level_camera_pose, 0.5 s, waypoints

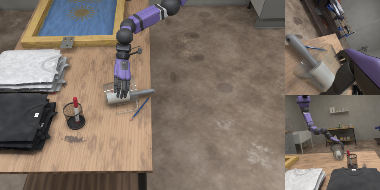R -124 943 966, -31 95 -7, 22 0 -98, 93, tips 15 -12 119, 21 112 114, 4 111 119, -12 108 118, -28 103 97. Base. Camera 1879, -2 72 70, 100 3 0
R469736491469595493522500402093t500500500i500500500m500500500r500500500l500500500 B500500500

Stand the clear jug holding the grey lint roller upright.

R469733491469595493522500402091t500513503i501490504m500496502r500498501l500498501
